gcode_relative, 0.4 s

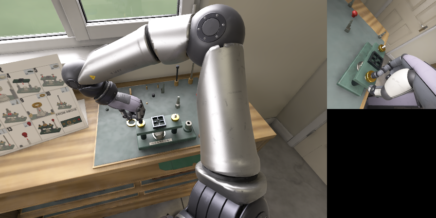R 399 -191 955, 0 -1 -100, -66 -75 1, 16, tips 13 19 105, 13 58 105, 5 37 62, -8 34 55. Base. Head -42 48. Camera 107 -54 1338, 50 -45 -74, -67 -74 0

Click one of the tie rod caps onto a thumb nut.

G91 G1 X1.3 Y0.2 Z11.2 A0.0 B0.0 C0.0 S16.9
